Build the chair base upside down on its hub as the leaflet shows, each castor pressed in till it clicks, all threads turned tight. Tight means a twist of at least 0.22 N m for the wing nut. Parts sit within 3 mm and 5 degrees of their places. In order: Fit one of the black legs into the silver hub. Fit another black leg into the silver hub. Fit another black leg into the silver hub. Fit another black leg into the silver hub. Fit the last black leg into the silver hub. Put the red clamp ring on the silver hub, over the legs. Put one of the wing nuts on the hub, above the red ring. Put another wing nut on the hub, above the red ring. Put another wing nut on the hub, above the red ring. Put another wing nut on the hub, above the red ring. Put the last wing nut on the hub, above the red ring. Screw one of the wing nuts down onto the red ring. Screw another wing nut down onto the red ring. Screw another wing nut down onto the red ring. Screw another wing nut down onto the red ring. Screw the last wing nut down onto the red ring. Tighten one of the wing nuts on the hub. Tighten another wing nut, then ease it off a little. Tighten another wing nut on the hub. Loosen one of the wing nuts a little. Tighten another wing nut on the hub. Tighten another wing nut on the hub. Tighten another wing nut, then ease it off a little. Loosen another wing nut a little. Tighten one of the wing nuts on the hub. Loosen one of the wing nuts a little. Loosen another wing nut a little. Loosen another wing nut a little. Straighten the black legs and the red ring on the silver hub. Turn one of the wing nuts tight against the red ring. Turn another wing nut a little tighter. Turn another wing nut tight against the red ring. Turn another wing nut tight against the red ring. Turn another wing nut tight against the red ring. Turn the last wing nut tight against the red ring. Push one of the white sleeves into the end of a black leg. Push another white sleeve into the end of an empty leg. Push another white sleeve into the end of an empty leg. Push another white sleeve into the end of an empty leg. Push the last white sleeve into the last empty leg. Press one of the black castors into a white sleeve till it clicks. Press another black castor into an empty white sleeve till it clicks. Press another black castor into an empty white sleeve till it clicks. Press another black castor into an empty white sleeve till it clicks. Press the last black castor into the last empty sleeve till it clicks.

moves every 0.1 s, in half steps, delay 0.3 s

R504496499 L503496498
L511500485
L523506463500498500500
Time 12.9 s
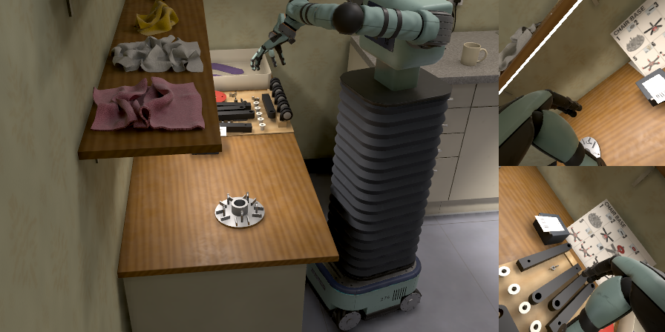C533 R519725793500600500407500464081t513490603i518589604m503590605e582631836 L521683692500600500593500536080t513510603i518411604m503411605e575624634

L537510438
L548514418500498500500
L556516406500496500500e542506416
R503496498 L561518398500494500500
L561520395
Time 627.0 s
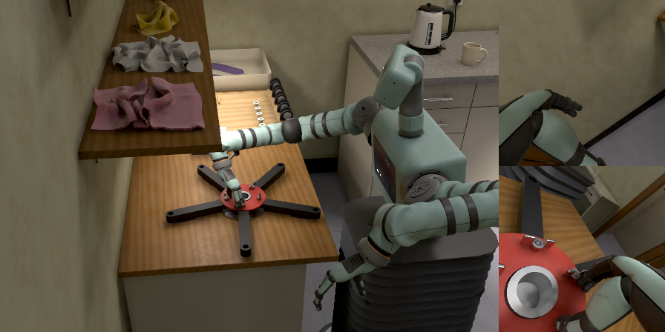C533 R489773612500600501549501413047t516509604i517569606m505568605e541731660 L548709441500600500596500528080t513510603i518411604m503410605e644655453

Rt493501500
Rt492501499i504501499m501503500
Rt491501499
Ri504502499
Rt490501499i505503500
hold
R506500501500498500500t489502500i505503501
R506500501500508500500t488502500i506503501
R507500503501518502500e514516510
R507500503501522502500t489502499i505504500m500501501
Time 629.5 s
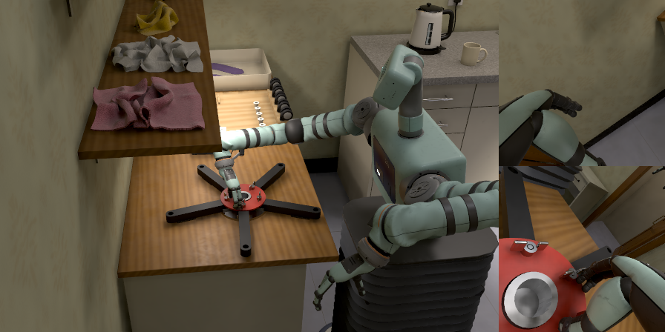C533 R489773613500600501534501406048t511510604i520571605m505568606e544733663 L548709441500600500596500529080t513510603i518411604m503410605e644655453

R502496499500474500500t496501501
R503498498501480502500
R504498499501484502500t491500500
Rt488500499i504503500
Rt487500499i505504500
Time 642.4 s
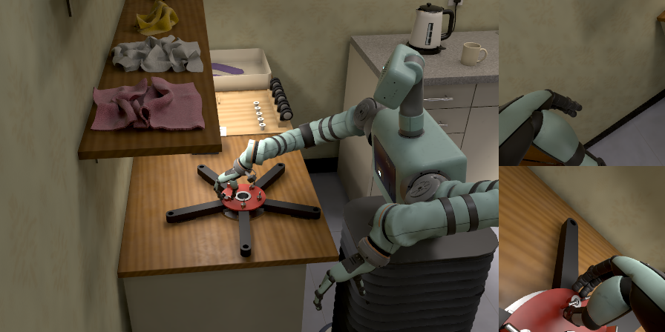C533 R483772617500600500403500523022t512522604i520557606m506557605e554742667 L548709441500600500596500529080t513510603i518411604m503410605e644655453

R501496502503540501500
R503498501503506501500m499498500
R504496499501478502500
R504494502500470500500
R502492503499474498500
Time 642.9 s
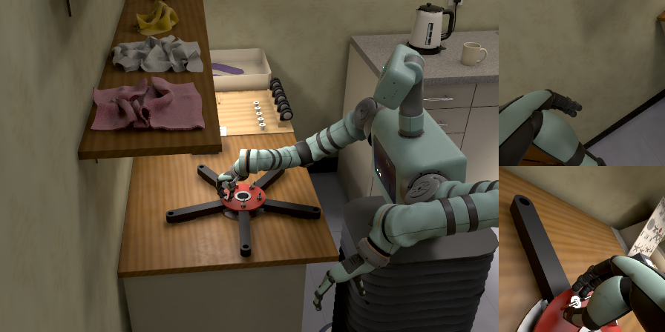C533 R482771617500600500430500572023t512522604i520557606m506557605e550750650 L548709441500600500596500528080t513510603i518411604m503410605e644655453

R501494502500484500500
hold
R503496501m501500500
Rm501501500
hold
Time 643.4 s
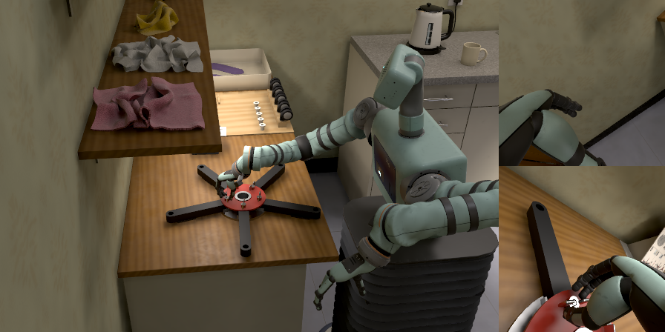C533 R483771617500600501417499556021t513522604i520557606m505556606e551747657 L548709441500600500596500528080t513510603i518411604m503410605e644655453

hold
R501488502
R501474502
R503468501500496500500e491488504
R504470499500488500500
R506476498500476500500
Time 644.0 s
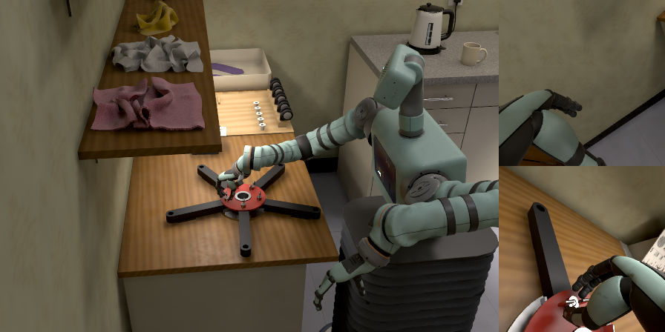C533 R483770617500600501417499556022t513522604i520557606m506556605e551747657 L548709441500600500596500528080t513510603i518411604m503410605e644655453

R508482497499464498500
R511486498499450498500
R513490498498440501500
R514494495498434501500
R514496495499430498500
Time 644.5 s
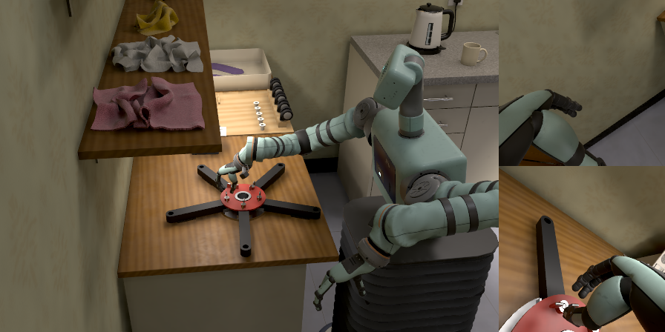C533 R484763616500600501408500540022t513522604i520557606m506556605e551743662 L548709441500600500596500528080t513510603i518411604m503410605e644655453

R514498495497430499500
R514498495497430499500
R515498494498430501500
R513496494498430501500e508494512
R514498495499430498500e499496503
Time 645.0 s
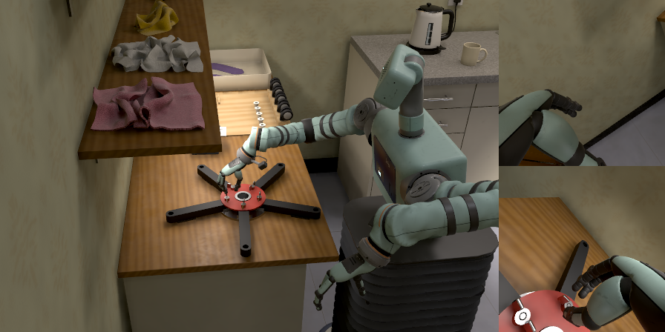C533 R487762615500600500402500478022t513522604i520557606m506556605e557738674 L548709441500600500596500528080t513510603i518411604m503410605e644655453

R514498495499430498500
R513498494499432498500
R514498493500432500500
R514496493500430500500
R514496495499430498500e470496474
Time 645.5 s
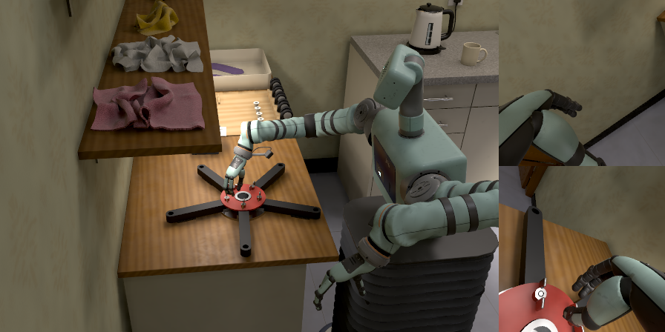C533 R490762613500600500433500426022t513522604i520557606m506556605e559735677 L548709441500600500596500528080t513510603i518411604m503410605e644655453

R514496495499430498500
R514498493500430500500
R514498493501432502500
R513500494500432500500
R512502497502438499500
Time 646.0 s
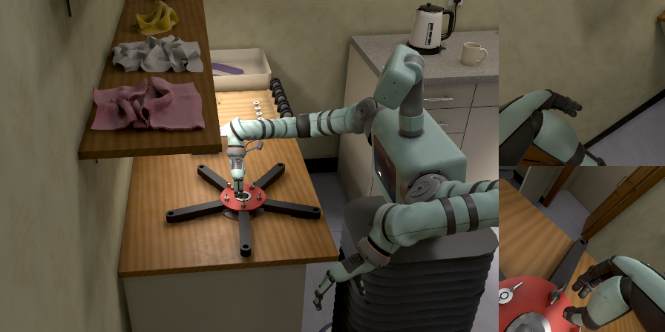C533 R494762611500600499500499400022t513522604i520557606m506556605e551733672 L548709441500600500596500528080t513510603i518411604m503410605e644655453

R512506497502448499500
R509510496500462500500
R506514498500474500500
R504510499500486500500
R503502501
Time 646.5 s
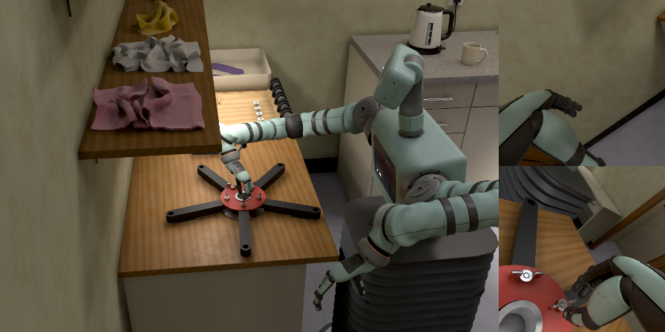C533 R497764609500600499558499418022t513522604i520557606m506556605e542729664 L548709441500600500596500528080t513510603i518411604m503410605e644655453

R503498501501500502500
hold
hold
R502504503
R502514503502498499500
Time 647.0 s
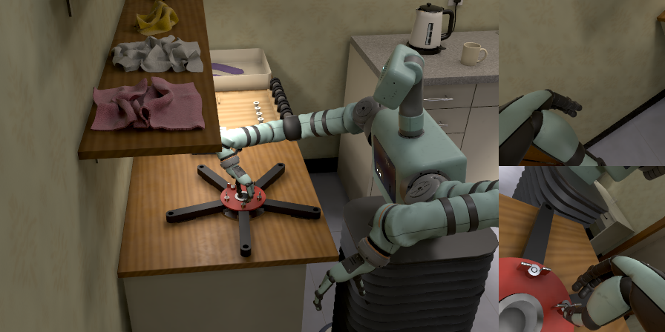C533 R498766609500600499568499426022t513522604i520557606m506556605e541729661 L548709441500600500596500528080t513510603i518411604m503410605e644655453

R501516502
R501514502501498502500
R501512502
R501508502
R503504501500516500500
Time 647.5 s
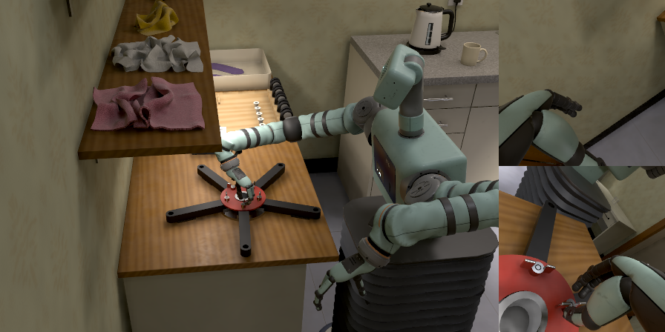C533 R498769609501600500568500427022t513522604i520557606m506556605e541730661 L548709441500600500596500528080t513510603i518411604m503410605e644655453

R503500501500538500500e523522516
R503498501500556500500
R503498501498568501500
R503496501499574503500
R503498501500576500500
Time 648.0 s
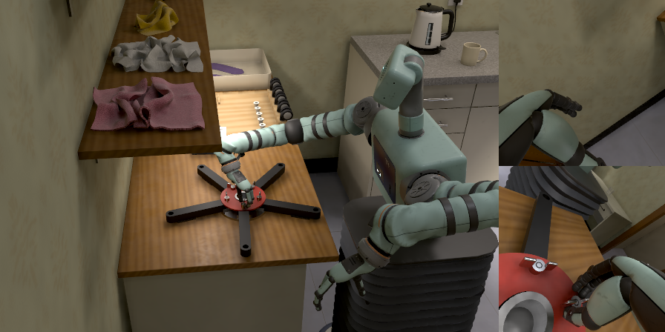C533 R498771609500600501558501418022t513522604i520557606m506556605e544734662 L548709441500600500596500528080t513510603i518411604m503410605e644655453

R502498499498574501500m499497499e545524527
R502498499498574501500t504501500
R501498497498576501500
R502498499498574501500t506502500m498496498e532516512
R502498499498570501500t507503500m498496498
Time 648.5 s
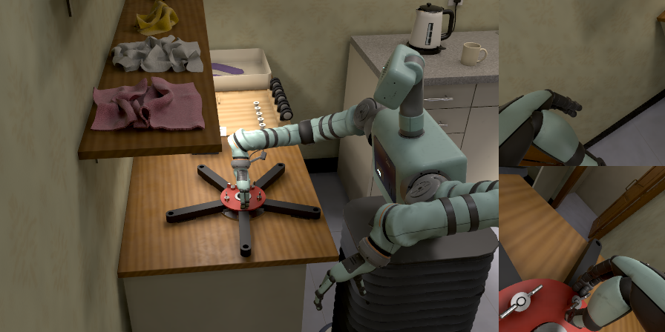C533 R498771608500600501492501400024t509522604i520557606m507559606e556740671 L549709441500600500596500529080t513510603i518411604m503410605e644655453

R501498497500564500500t509503500m498495498
R500498500501556502500t510504500m497494498e509516492
R500498500501546502500t512504500
R500496500500530500500t513505500m497493498
Rt515505500
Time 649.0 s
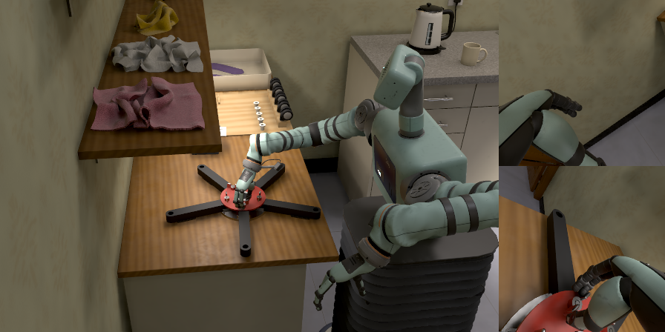C533 R498771607500600501432501427025t506520604i520557606m507559606e564743675 L548709441500600500596500528080t513510603i518411604m503410605e644655453

Rt516506500m497492498
Rt517507499m497492497
Rt518507499
R502498503500482500500t519508499m497491497
R502498506500454500500t521507499m497492497
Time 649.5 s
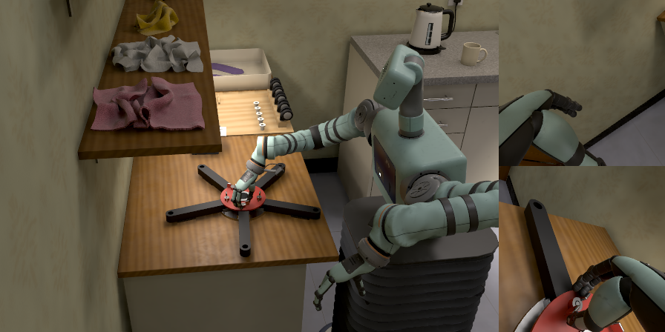C533 R498771607500600500418501443025t506520604i520557606m507558606e565746673 L548709441500600500596500528080t513510603i518411604m503410605e644655453

R502498506500444500500t520501498i500506499m497498497
R502498506500444500500t518498498i500507500m498501497e487488499
R501496504500450500500t515497498i500506500m498502498
R499494503499460503500t508498498m498502499
R499494503500474500500t493496501m501504501
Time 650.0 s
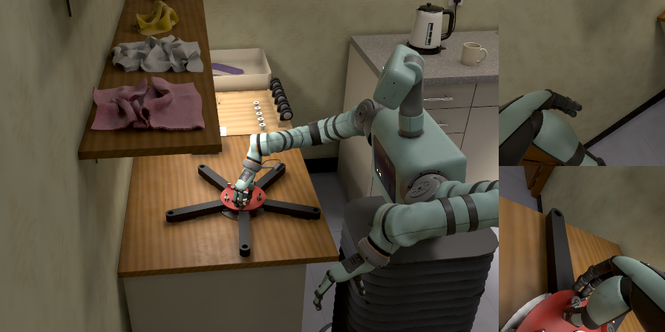C533 R498772608500600501438501421024t514521605i520558605m504558605e563742675 L548709441500600500596500528080t513510603i518411604m503410605e644655453

R500492500500486500500t488496502m502504502
R501494502500494500500t488497502m503503502
R501496502500498500500t491499501m502502501
Rt495500500
hold
